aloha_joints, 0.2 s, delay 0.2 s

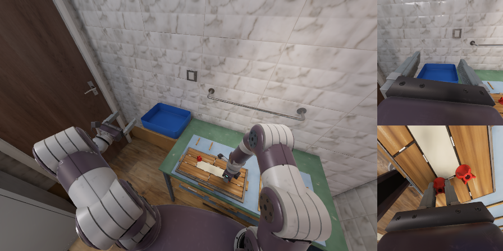R joints -7 25 40 102 0 13 129, 380 -151 72, 0 0 -100, 85 -52 0, 26. L joints 60 -5 61 89 -70 -82 -160, 443 431 400, 98 -16 7, -14 -97 -21, 94. Torso joints 766. Base. Camera 22 17 826, 70 14 -70, 19 -98 0
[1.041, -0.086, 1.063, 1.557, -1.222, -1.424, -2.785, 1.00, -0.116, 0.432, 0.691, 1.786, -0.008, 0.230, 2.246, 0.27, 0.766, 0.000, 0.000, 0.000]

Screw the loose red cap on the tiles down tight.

[1.041, -0.086, 1.063, 1.557, -1.222, -1.424, -2.785, 1.00, -0.117, 0.438, 0.684, 1.790, -0.005, 0.231, 2.922, 0.48, 0.766, 0.000, 0.000, 0.000]
